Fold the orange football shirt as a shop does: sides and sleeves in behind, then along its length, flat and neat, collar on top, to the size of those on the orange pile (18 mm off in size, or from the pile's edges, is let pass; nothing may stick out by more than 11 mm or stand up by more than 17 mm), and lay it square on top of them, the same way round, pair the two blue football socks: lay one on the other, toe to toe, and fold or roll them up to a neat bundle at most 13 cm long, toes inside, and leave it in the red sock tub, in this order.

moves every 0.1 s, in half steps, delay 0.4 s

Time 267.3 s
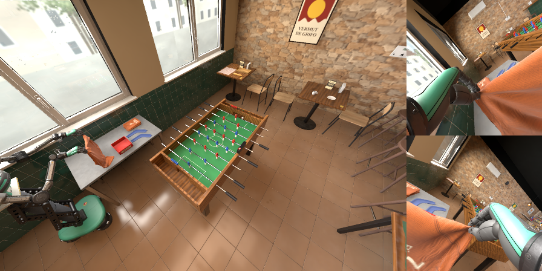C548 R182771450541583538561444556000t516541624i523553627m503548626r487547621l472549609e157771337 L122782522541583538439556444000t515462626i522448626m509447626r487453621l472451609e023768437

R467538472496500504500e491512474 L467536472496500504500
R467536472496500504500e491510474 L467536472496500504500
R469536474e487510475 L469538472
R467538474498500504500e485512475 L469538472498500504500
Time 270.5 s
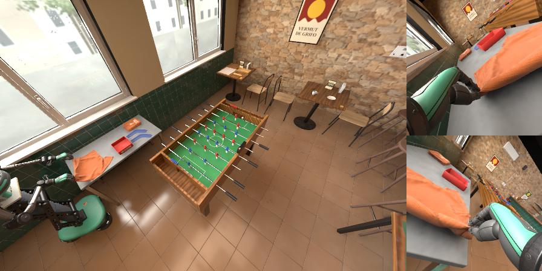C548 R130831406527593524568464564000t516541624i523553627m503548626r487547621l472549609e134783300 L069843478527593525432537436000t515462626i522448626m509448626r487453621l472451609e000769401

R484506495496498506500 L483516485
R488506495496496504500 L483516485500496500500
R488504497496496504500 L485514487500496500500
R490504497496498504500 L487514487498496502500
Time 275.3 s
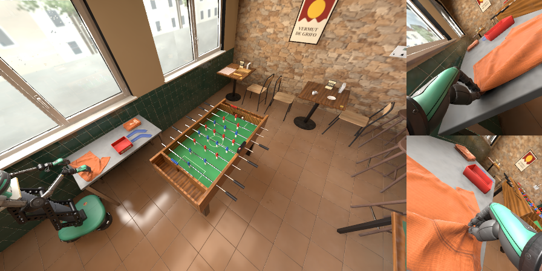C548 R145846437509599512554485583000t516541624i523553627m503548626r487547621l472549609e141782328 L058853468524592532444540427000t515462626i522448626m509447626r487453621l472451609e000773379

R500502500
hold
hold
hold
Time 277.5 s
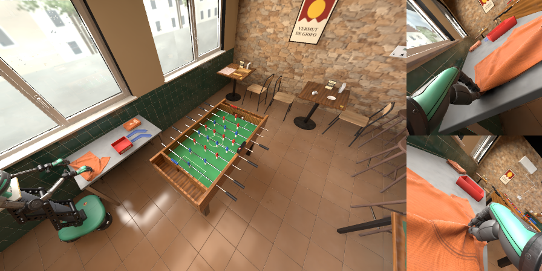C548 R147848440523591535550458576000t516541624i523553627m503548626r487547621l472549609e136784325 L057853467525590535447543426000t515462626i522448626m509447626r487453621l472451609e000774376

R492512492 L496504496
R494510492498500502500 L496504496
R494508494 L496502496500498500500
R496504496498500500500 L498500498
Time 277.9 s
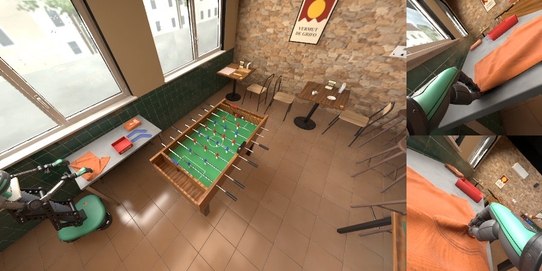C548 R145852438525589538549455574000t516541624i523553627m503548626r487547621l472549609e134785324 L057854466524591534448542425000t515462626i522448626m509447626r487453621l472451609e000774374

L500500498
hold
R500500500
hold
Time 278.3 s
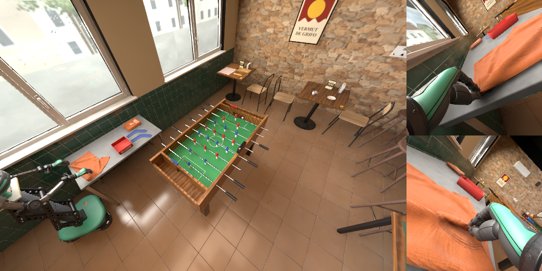C548 R143854436524590537550456575000t516541624i523553627m503548626r487547621l472549609e133785324 L056855465523591535449542425000t515462626i522448626m509447626r487453621l472451609e000774373

Lt506455474
R502498500t504530484i497481491m502494495r500505501l499504501 L500498500498500500500t504465482i498517492m496509494r500495501l499495501
R502496502498500502500t501506496i498499498m501510500r499515502l499514501 Lt501491494i499499498m496496498r499485501l498488502
R504496504t500485500i499514500m501516500r500517500l500522501 Lt500512499i500487500m496484500r500479500l499481501
R504496504498500502500t500480501i500516500m501519500r500518500l500518500 L500498500500500502500t501517499i501483499m498483500r500482500l501481500
R502496504498500502500t499477501i500516498m501517499r501510499l501508499 Lt501520500i501482499m499485500l502488499
R502496504498500502500t499490500i500507498m500509499r500507500l501504499 L500498500498500500500t500509500i500491499m500495499l502494499
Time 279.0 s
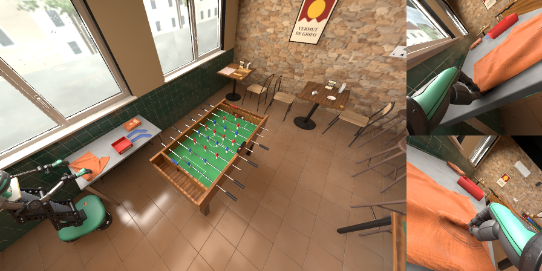C548 R144854436524590536550456575000t515542624i521554627m503549626r487549622l472551610e133785324 L056855465523591534449541425000t514461625i520447626m507447626r487451622l472449609e000774373

R504494504t500498500i500501499m500502500l501502499 Li500498500m500499500
R504494504498500502500 Lt500499501l500499500
R504496504 L500498498
R504496504498500502500i500499500 L500498498498500502500
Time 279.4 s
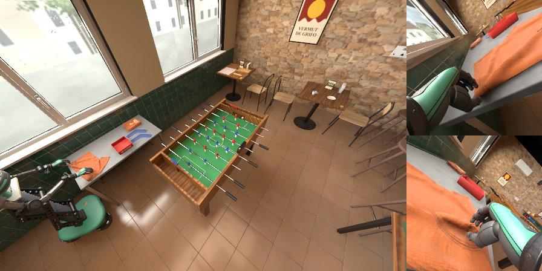C548 R144853437523591535550458576032t515523624i521571626m504570625r487568622l472570610e134785325 L056855465523591534449541424032t515477624i521430625m504429625r487431622l472429610e000774373

R504496502498500502500 Lt500499500
R504496502498500502500 L500498500
R502496504498500502500
R502496504
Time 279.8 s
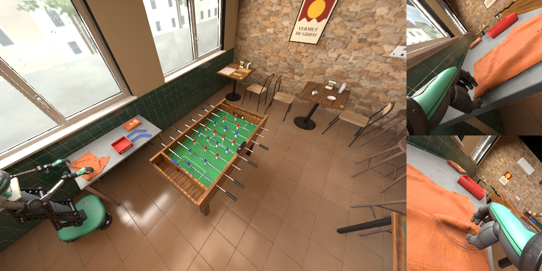C548 R145852438522592533551460576032t515523624i521571625m504570625r487570622l472572609e134784325 L056854465523592533449540424032t515477625i521430625m504429625r487430622l472427609e000774373

R502496502498500500500
hold
R500500500
hold
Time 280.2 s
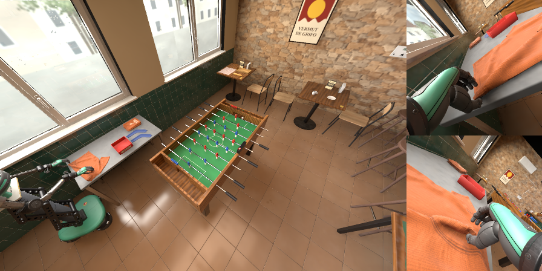C548 R145851439520592532551462577032t515523624i521570625m504570625r487570622l472572609e135784326 L056854465522592532448539424032t515476625i521430625m504429625r487430622l472427609e000774373

R500498500 L500498500
R500488500498498502500 L498486502496502502500
R502476498494498504500 L498474502494502506500
R504466500492498506500 L498464504492502508500
R504462502490496507500 L498458506490502507500
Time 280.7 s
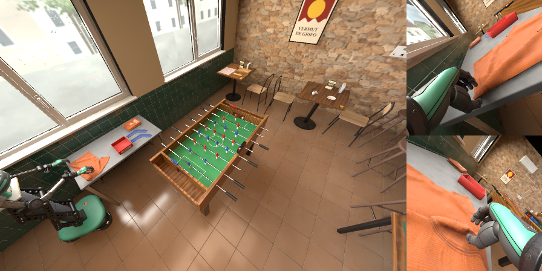C548 R145851439521593531551462577032t515523624i521570625m504570625r487570622l472572609e135784326 L056854465522592532448539424032t515476625i521430625m504429625r487430622l472427609e000774373

R506462504488492507500 L497458512488504509500
R507462510488490507500 L501460518486504509500
R517466521486488507500 L508462530486504509500
R526468533486486507500e546472540 L520462545488504509500
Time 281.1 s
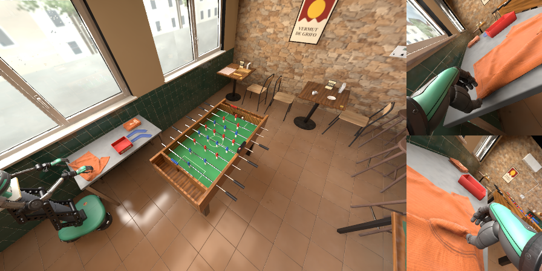C548 R146846439517595527551468580032t515523624i521570625m504570625r487570622l472572609e139783325 L055848465519594527446533423032t515476625i521430625m504430625r487430622l472427609e000772374

R536472546486484507500 L531468558487504511500
R539478552484482509500 L539476564485504511500
R537484552486484507500 L539484562488502509500
R534492548490486505500 L537492556492500508500
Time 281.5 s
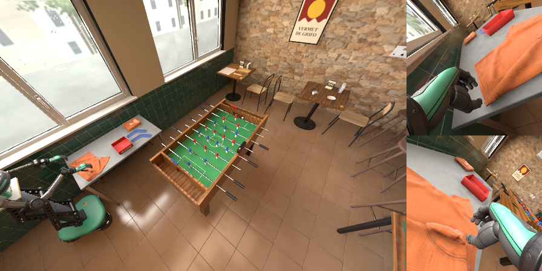C548 R148838442511598519546478586032t515523624i521570625m504570625r487570622l472572609e147779330 L056840470513598517442521421032t515476625i521430625m504430625r487430622l472427609e000770384

R530498544494486506500 L538498550494500506500
R528498541494486504500 L538500548494500504500
R526500539494488502500 L538502546496500504500
R524502539496490502500 L538504542496500504500
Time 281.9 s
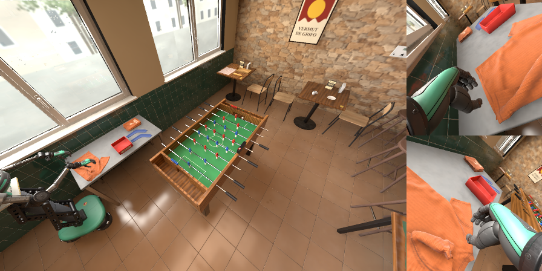C548 R155835451505599510537489592032t515523624i521570625m504570625r487570622l472572609e152773340 L062836481507599508439511421032t515476625i521430625m504430625r487430622l472427609e000772397

R522506535496490502500 L536506538
R518508531496492502500 L532508534498500502500
R515508527496492500500 L527508525498500502500
R511506521498494500500 L523506519498500502500
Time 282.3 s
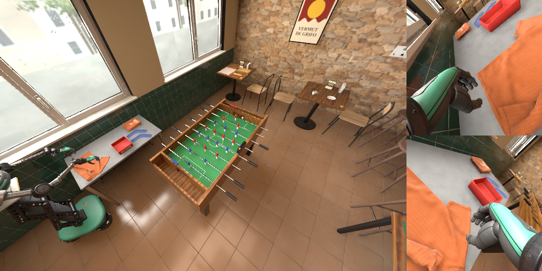C548 R162835461501600504527496596032t515523624i521570625m504570625r487570622l472572609e152764355 L071836493502600503439504421032t515476625i521430625m504430625r487430622l472427609e000776412

R507502510 L513504511
hold
L500498500
hold
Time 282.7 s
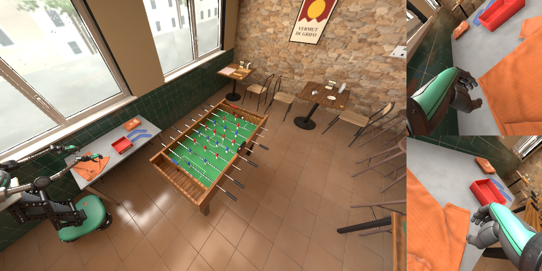C548 R165837467500600501520499598032t515523624i521570625m504570625r487570622l472572609e147757366 L078838499501600501439501421032t515476625i521430625m504430625r487430622l472427609e007776418

hold
R496500492498498500500e515502489 L500500502
R489500483496496500500 L502502502500498500500
R483502473496496500500 L504502502
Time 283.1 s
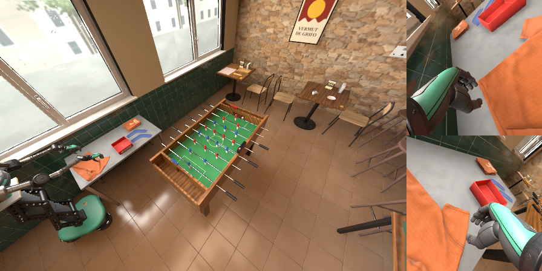C548 R166837468500600501520499598032t515523624i521570625m504570625r487570622l472572609e146757367 L079838500500600500439501421032t515476625i521430625m504430625r487430622l472427609e008776419

R480502465496494502500 L506502502500498500500
R478504459496492502500 L506502504
R474506457494492502500 L506504506500498500500
R472508455494492500500 L506506508500496500500
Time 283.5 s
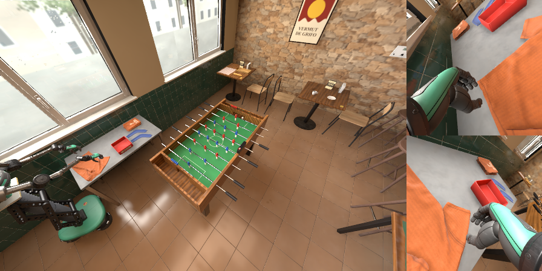C548 R164837466500600500518500598032t515523624i521570625m504570625r487570622l472572609e150759363 L080838501501600500439501420032t515476625i521430625m504430625r487430622l472427609e008777419

R468510454494490502500 L507506510502496500500
R466512452492490502500 L507506510502496500500
R466512450492490502500 L509506512
R463514448492490502500 L511506513500496500500
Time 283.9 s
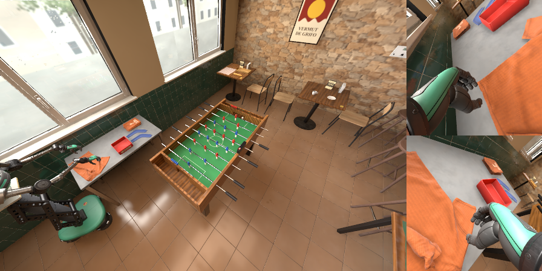C548 R160838458500600497514503599032t515523624i521570625m504570625r487570622l472572609e154763355 L081839502500600500440501420032t515476625i521430625m504430625r487430622l472427609e010777419

R457516446492492502500 L511508515500496500500
R455518448492492500500 L511510515500496500500
R458522450492492500500e505508472 L509510516500496500500
R468524460492494502500 L509510514500494500500
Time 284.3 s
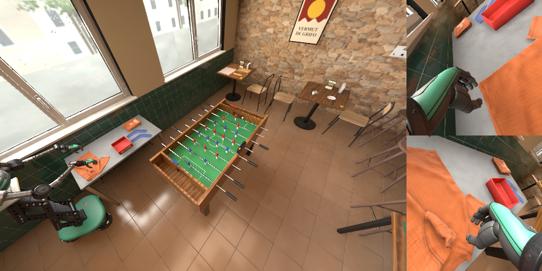C548 R153840447500600492507508599032t515523624i521570625m504570625r487570622l472572609e157766346 L082840504500600501442501418032t515476625i521430625m504430625r487430622l472427609e013777420

R477524475492494502500 L509512512
R487530485 L509514512502496500500
R494532494498498500500 L507514510
R498532498 L506512506500496500500
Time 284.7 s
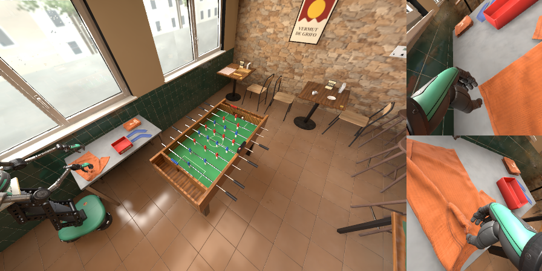C548 R143845435501599486500514599032t515523624i521570625m504570625r487570622l472572609e159769338 L085843508500600501445501416032t515476625i521430625m504430625r487430622l472427609e019777423

R498528500 L504510506
R500518500
hold
R500500500
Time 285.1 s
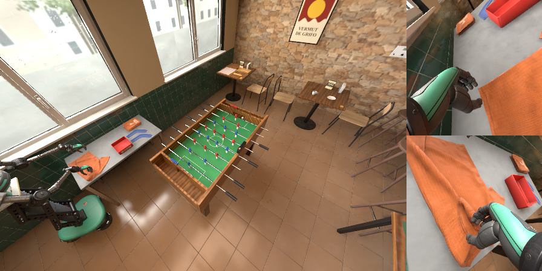C548 R141851432501598483497517598032t515523624i521570625m504570625r487570622l472572609e156771338 L087846510500600501447501415032t515476625i521430625m504430625r487430622l472427609e023777424

hold
L500500500
R500500504
R499502510
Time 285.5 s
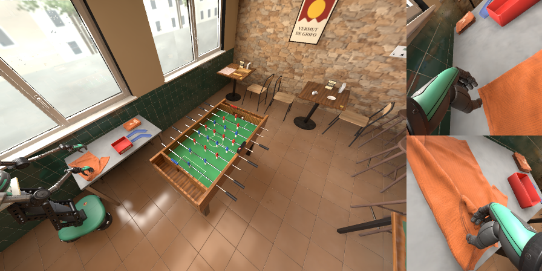C548 R141855432501598483497517598032t515523624i521570625m504570625r487570622l472572609e155771339 L087847511500600501448501415032t515476625i521430625m504430625r487430622l472427609e024777424

R499504516
R499504518
R499504520
R497502524
R499500526
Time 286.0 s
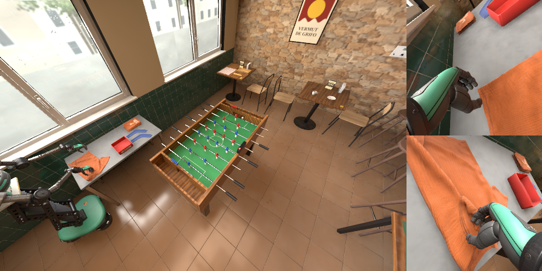C548 R141855434501598483497517598032t515523624i521570625m504570625r487570622l472572609e154771341 L087847511500600501448501415032t515476625i521430625m504430625r487430622l472427609e024777424

R499500526
R499500526500498500500
R499500526
R501500524500500500500
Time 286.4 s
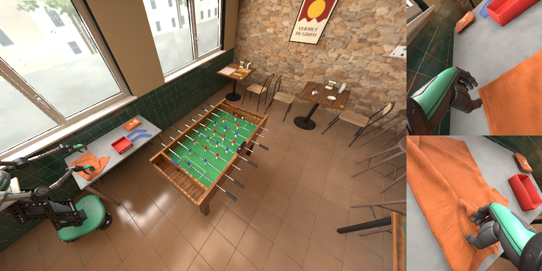C548 R140856438501598483497517598032t515523624i521570625m504570625r487570622l472572609e152771345 L087847511500600501448501415032t515476625i521430625m504430625r487430622l472427609e024777424

R501500522
R499500518
R501500514
hold
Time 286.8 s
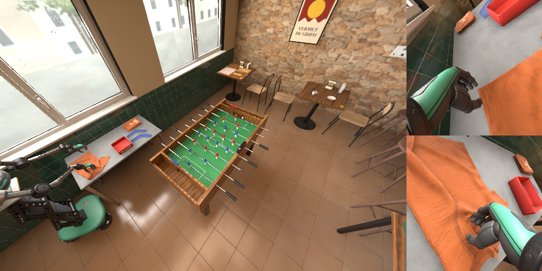C548 R140856444501598482497518598031t515523624i521570625m504570625r487570622l472572609e148769352 L087847511500600501448501415032t515476625i521430625m504430625r487430622l472427609e024777424

hold
hold
hold
hold
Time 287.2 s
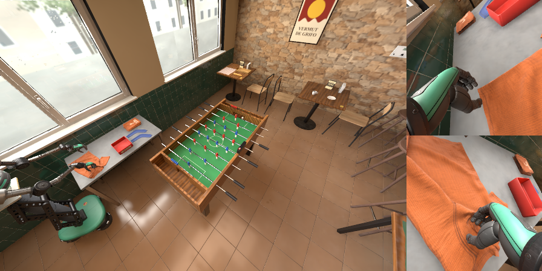C548 R140856447501598482497518598031t515523624i521570625m504570625r487570622l472572609e146768356 L087847511500600501448501415032t515476625i521430625m504430625r487430622l472427609e024777424

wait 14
R500500500504500500500 L500506500
R500500498508500500500 L500514498
R500502496510500501500 L502522498
R500502496512502501500 L502526498
R500502496512502501500 L502528498
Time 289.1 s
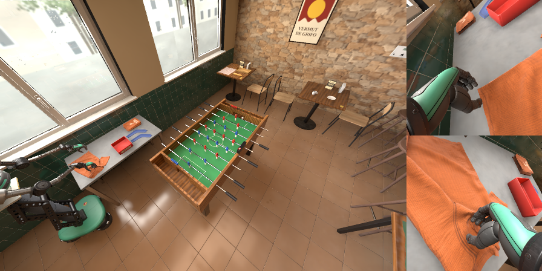C548 R140856447501599483497517599031t515523624i521570625m504570625r487570622l472572609e146768355 L087847511500600501448501414032t515476625i521430625m504430625r487430622l472427609e024777424

R500502496512500501500 L500528500502500498500
R498502496512500501500 L500524500
R500502496510500501500 L500518500500500500500
L500510500
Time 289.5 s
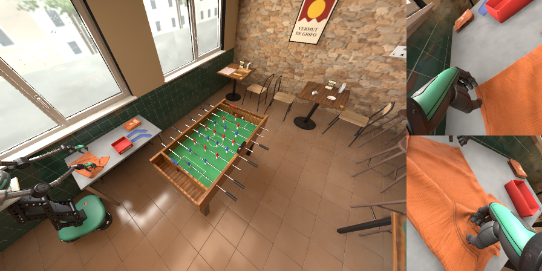C548 R141856447500600492498508600031t515523624i521570625m504570625r487570622l472572609e148770351 L088853510500600501448501415032t515476625i521430625m504430625r487430622l472427609e027777425

hold
hold
hold
hold
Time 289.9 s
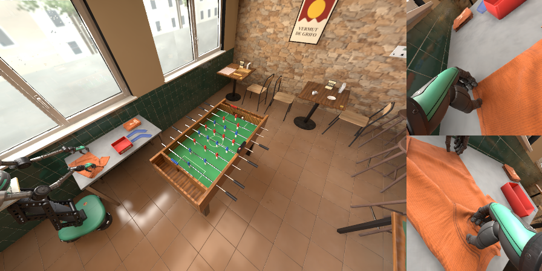C548 R140857446500600498497502600031t515523624i521570625m504570625r487570622l472572609e149772347 L088857510501600501448501415032t515476625i521430625m504430625r487430622l472427609e029777425

R500502500 L500500498
L500502498
R500502500 L500504500
R500504498 L500504502
hold
R500504500 L500502500
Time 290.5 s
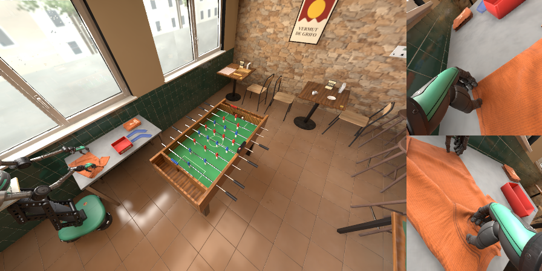C548 R140857447500600498497502600031t515523624i521570625m504570625r487570622l472572609e148772347 L088857510501600501448501415031t515476625i521430625m504430625r487430622l472427609e028777425

R500504500 L500504498
hold
hold
R500502498 Lm500501500
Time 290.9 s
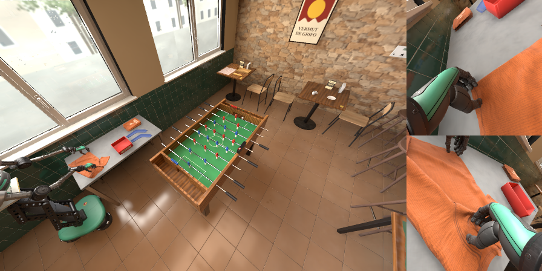C548 R140858447500600498497502600031t515523624i521570625m504570625r487570622l472572609e148772348 L088858510501600501448501415031t515476625i521430625m504430625r487430622l472427609e029777425

R500504492m499500500 L498504500
R501504484
R501502480i500500501 Lt501500500
R501502478
R501504480 L500502500
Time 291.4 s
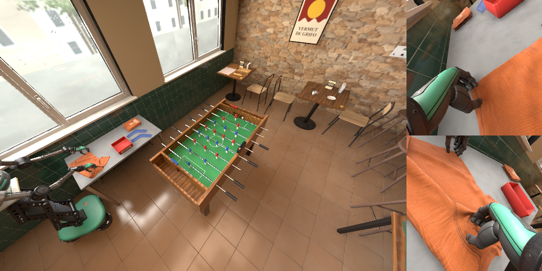C548 R140858446500600499497501600031t515523624i521570625m504570625r487570622l472572609e148772347 L088858510501600501448501415031t515476624i521430625m504430625r487430622l472427609e029777425

R501504480
R501504480m501500500 L500504500
R501504478i500499499
R501504478 Lt501501500m500499500
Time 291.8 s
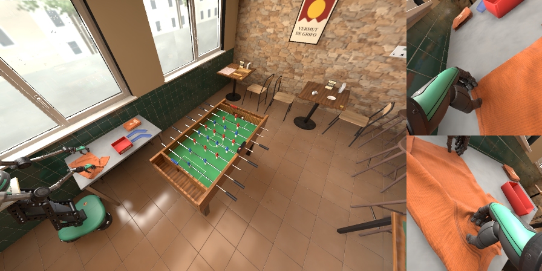C548 R140858443500600499497501600032t515523624i521570626m503570625r487570622l472572609e150773343 L088858510501600501448501415031t515476624i521430625m504430625r487430622l472427609e029777425

R501504478
R501502480 L500502500
R501502480
R501504480
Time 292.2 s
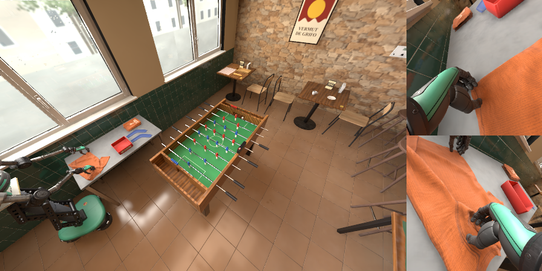C548 R140858439500600499497501600032t515523624i521570626m504570625r487570622l472572609e152774338 L088858510501600501448501415031t515476624i521430625m504431625r487430622l472427609e029777425

R501504482 L500504500
R503502486m500500501
Ri500499500
hold
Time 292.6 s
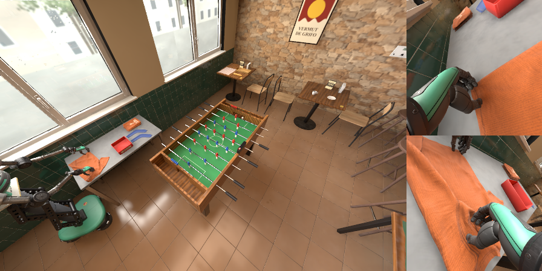C548 R140858435500600499497501600031t515523624i521570625m504570625r487570622l472572609e153774334 L088858510501600501448501415031t515477624i521430625m504430625r487430622l472427609e029777425

R500504500
hold
R500504498502500500500i500499500
R500504498506500498500m499500500 Lt500500501i500501501
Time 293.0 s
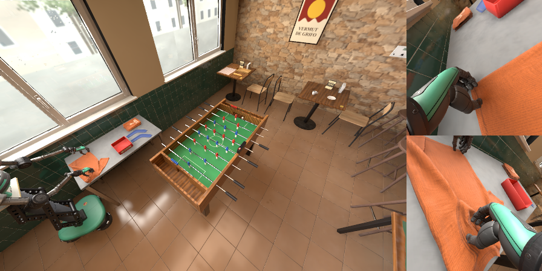C548 R141858433500600499497501600031t515523624i521570625m504570626r487570622l472572609e153775333 L088858510501600501448501415031t515477624i521430625m504430625r487430622l472427609e029777426

R500504496510500499500
R500504496510500501500
R502502498506500500500 Lt500499500i501500500
hold
hold
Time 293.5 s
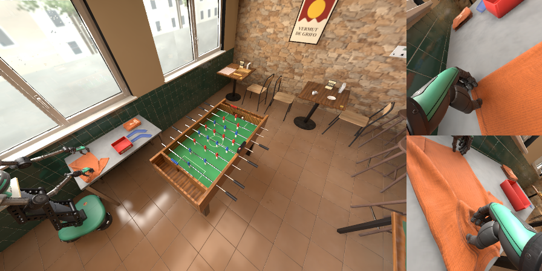C548 R140858433500600503497497600031t515523624i521570625m504570626r487570622l472572609e153775331 L088858510501600501448501415031t515477625i521431626m504430625r487430622l472427609e029777426

Rt499495500i500504500m501505499r500504500l500504500 Li500499499
R500504502t499488500i500511500m501512499r500510500l500509500
R500504506t499480500i500519500m501519499r500513500l500514500 Lt501500499
R500504506t500474500i500524499m500524499r500517500l501513500
R502504506t500469497i500527497m500526497r500517500l501513498
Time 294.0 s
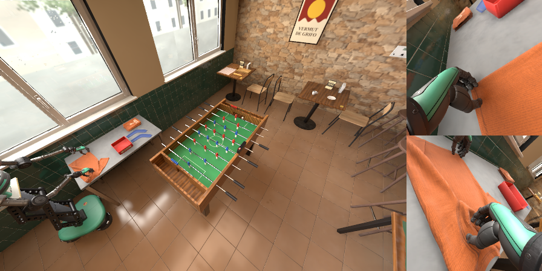C548 R141858432500600506497494600032t515524624i521570625m504571625r487571622l472573609e153776330 L088858510501600501448501415031t515476625i522431626m504430625r487430622l472427609e029777426

R502504504t501472496i500522496m500521497r500514499
R502504504t500480496i500505500m500507500l499507497 Lt500499500r500502499l500503500
R502502504502500500500i500494502m500494502r500502499 Lt500494500i499502500m500501500r500504499l500505500
R500502506t500497499i500490503m500490503 Lt501490498i499504499m500502499
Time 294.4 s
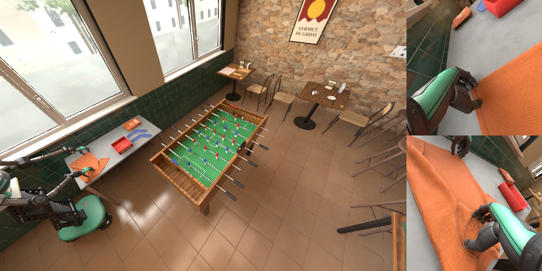C548 R140858434500600506497494600079t515502625i521596625m504596624r487590622l473590609e153776331 L088858510501600501448501415031t515477624i522430625m504430625r487430622l472427609e029777426

R500502506t500502501 Lt501489498i499505499m500503499r500503500
R500502508t500506502 Lt500493499m500503500r500503500l500502500
R502502508t500509502 Lt499500500i500500501m500501500
R502502506t500512502i500499500m500499500 Lt499503501m500500501l500502500
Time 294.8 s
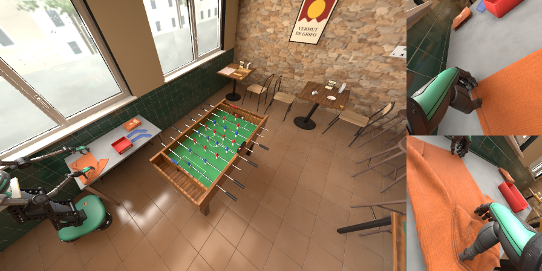C548 R141858435500600506497494600096t515483621i521600625m504601624r487597621l473594607e152776332 L088858510501600501448501415029t515475624i521431625m504430625r487433621l472431610e029777425

R500504506t500512502 Lm500500501r500502500l500503500
R500504506t500511502 Lt499503501
R500504506t500509501 Lm500501500r500502500
R500504506t500508501 Ll500501500
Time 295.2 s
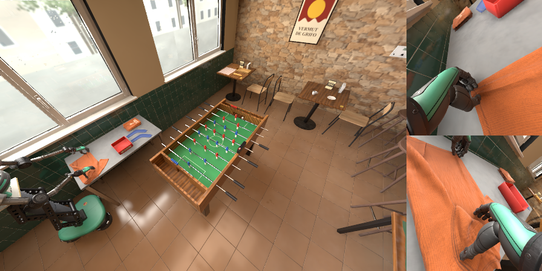C548 R141858436500600506497494600095t515487622i521596626m504597625r487596621l473593608e152775333 L088858510501600501448502415019t516468623i521435625m504433624r487436621l472433610e030777425

R500504506t500507501
R500504508t500506501
R500504508 L498502500
R500504506t501505501
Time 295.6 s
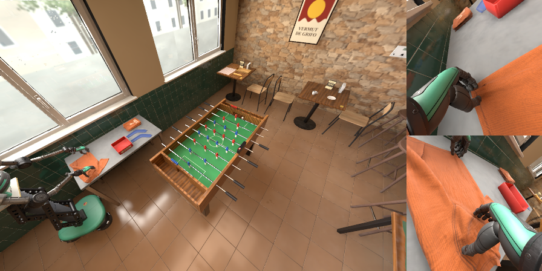C548 R141858437500600506497494600083t515497624i521596626m504596625r487596621l473593608e152775335 L088858510501600501448502415021t515470624i521434625m504434625r487438621l472436610e030777425

Lt500502500
hold
hold
hold
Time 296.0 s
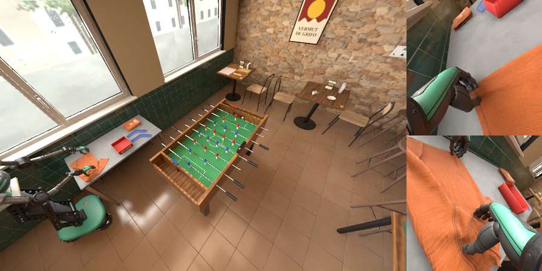C548 R140858439500600506497494600082t514499624i521596626m504596625r487596621l473594608e151775336 L088858510501600501448502415021t515470624i521434625m504434625r487438621l472436610e029777425

R500492500t501507501i500497500m500496500r500495500l500495502
R502478502t501511500i500491500m500490500r500489500l500489502
R502468504t500512500i500489500m500488500r500487500l500487501 L500500500
R502462504500500500500t500510500i500489500m500488500r500487500l500489500 Lt500501501
R504460508498500502500t500510500i500489500m500488500r500488500l500491499
R511460515498502502500t500510500i500489500m500488500r500488500l500496500 L500500502
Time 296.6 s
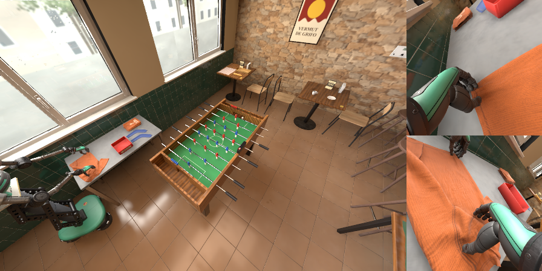C548 R140857439500600506497494600079t515501624i521595626m504595625r487596621l473593608e151775336 L088858510501600501448502415022t515472623i521434625m504434625r487438621l472436610e029777425

R519462527498502500500t500509500i500489500m500495500r500495500l500496500
R526466539496504500500t500502500i500494500m500495500r500496500 Lr500501500l500501500
R532470550t500503500i500497500
R537478552496504500500t500505499i500497499m500497500
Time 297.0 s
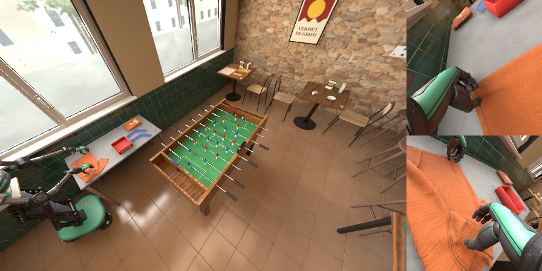C548 R141849440500600505497495600048t515515625i521580626m504578625r487578621l473576609e155773335 L088858510501600501448501415023t515472624i521434625m504434625r487438621l472436610e029777425

R535486552t500502500i500499500
R534494548500504500500
R532498544500504500500
R530500542 Lt500499500
